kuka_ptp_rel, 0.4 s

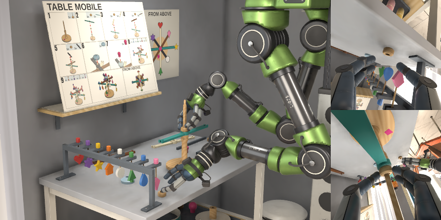R joints -20 6 123 12 -82 -126, 489 51 941, -3 71 -71, -96 18 21, 27, tips 0 -20 147, 12 22 146, -12 27 147. L joints -4 -39 131 -51 -74 -30, 368 316 810, 79 19 -59, -39 89 -23, 46, tips 0 32 146, 12 -31 146, -12 -31 147. Torso joints 558. Base. Camera -534 1478 1405, 60 -77 -22, -79 -62 0

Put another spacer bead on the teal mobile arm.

R: GRIP(44.1)
R: SET_thumb({thumb_x 0.0, thumb_y -14.0, thumb_z -0.8})
R: SET_index({index_x 0.0, index_y 10.9, index_z 0.4})
R: SET_middle({middle_x 0.0, middle_y 9.5, middle_z 0.0})
L: GRIP(46.2)
